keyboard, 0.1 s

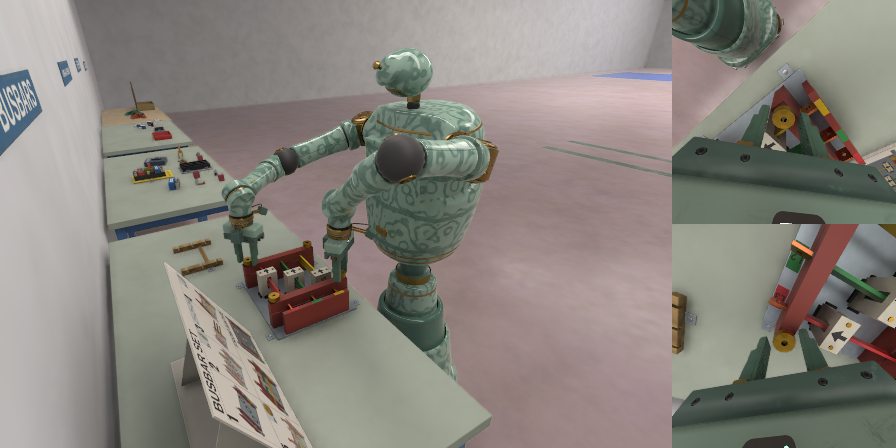R -284 579 974, 0 100 0, 93 0 -36, 41. L -1 580 891, 0 100 1, -37 0 -93, 40. Base. Camera 1532, -1 43 90, 100 2 0

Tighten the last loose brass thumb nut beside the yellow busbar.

R> r1 L> r1
